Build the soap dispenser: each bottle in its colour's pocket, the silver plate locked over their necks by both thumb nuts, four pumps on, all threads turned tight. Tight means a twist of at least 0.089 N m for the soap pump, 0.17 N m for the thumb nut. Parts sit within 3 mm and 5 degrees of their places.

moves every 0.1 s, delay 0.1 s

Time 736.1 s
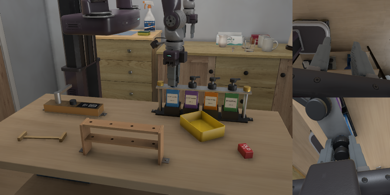C522 R530585487501600499446499416029e507463501 L566568647501600500590499457039e533450638

R499502500500557500500
R499502500500557500500
R499502500500558500500
R499502500500558500500
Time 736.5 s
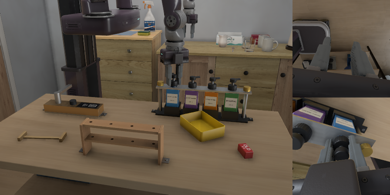C522 R530585487500600499401500483029e507463501 L566568647501600500590499457039e533450638

R499502501500557500500
R498502501500557499500
R499502500500557499500
R499502500500558500500
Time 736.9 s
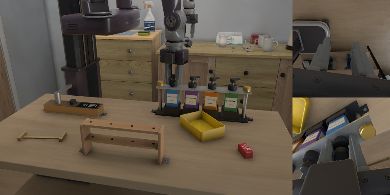C522 R530585487501600499421501561029e507463501 L566568647501600500590499457039e533450638

R499502500500558500500
R499502500500557500500
R499502500500557500500
R499502500500554500500
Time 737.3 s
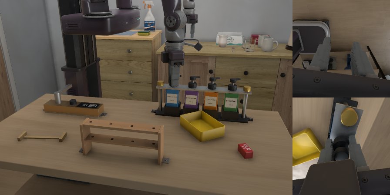C522 R530585487500600499492501600029e507464501 L566568647501600500590499457039e533450638

R499502500500534500500
R499502500500513500500
hold
hold
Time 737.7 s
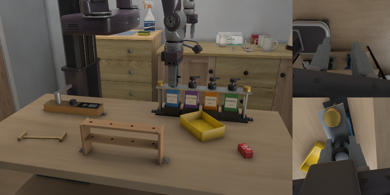C522 R530585487500600499532500595029e507464501 L566568647501600500590499457039e533450638

R499500500
hold
hold
hold
R499499500
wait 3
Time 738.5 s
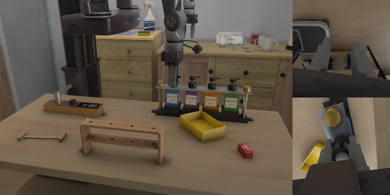C522 R530585487500600500532500595029e507464501 L566568647501600500590499457039e533450638

R499499500500500500510
hold
hold
R499494500500499500500
R499485500500497499500
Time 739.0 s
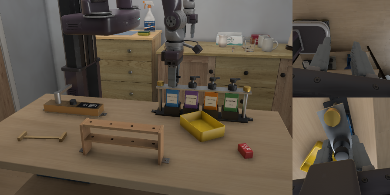C522 R530585487500600500532500595039e507463501 L566568647501600500590499457039e533450638

R499478501500491499500
R499475500500485500500
R499480500501471500500
R499489500501456500500
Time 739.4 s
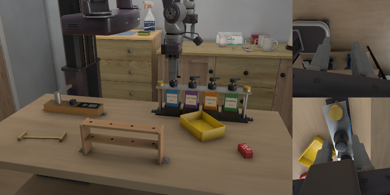C522 R530577487501600499520500598039e504457503 L566568647501600500590499457039e533450638

R499496500501447500500
R500498500500443500500
R499499500500443500500
R498500500501443500500
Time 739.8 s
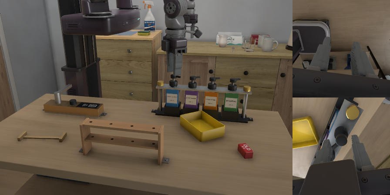C522 R530574487500600500451500587039e503455503 L566568647501600500590499457039e533450638

R498500500501443500500
R499499500501443499500
R499499500501443499500
R499499500500443499500
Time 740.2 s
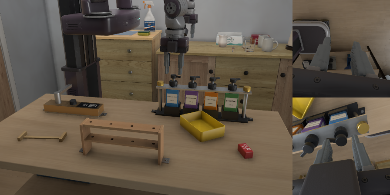C522 R530574487500600501402500522039e503455503 L566568647501600500590499457039e533450638

R499499500500443500500
R499499500500443500500
R499499500501443500500
R499499500501443500500
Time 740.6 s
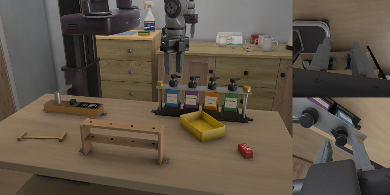C522 R530574487499600500419500442039e503455503 L566568647501600500590499457039e533450638

R499499500500443499500
R499499500500443499500
R499499500500444500500
R499500500500443500500
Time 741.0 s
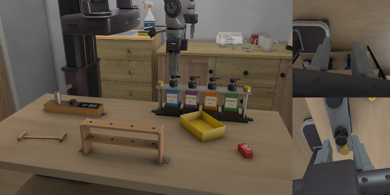C522 R530574487500600500488500401039e503455503 L566568647501600500590499457039e533450638

R499500500500443500500
R499499500501443500500
R499499500501443500500
R499499500500443499500
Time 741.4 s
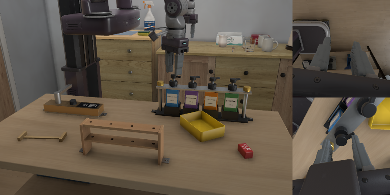C522 R530574487499600499566500425039e503455504 L566568647501600500590499457039e533450638

R499499500500443499500
R499499500500443499500
R499499500501443499500
R499500500501443500500
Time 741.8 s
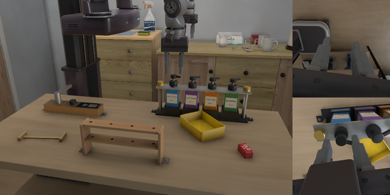C522 R530574487500600499600500499039e503455504 L566568647501600500590499457039e533450638

R499508500500451500500
R499520500500465499500
R499525500500479499500
R499524500500490500500
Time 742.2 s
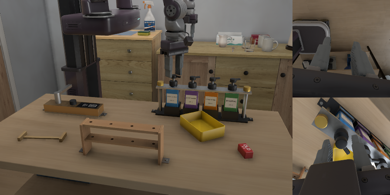C522 R530578487500600500578500563039e504458502 L566568647501600500590499457039e533450638

R499515500
R499506500
R499500500500500499500
hold
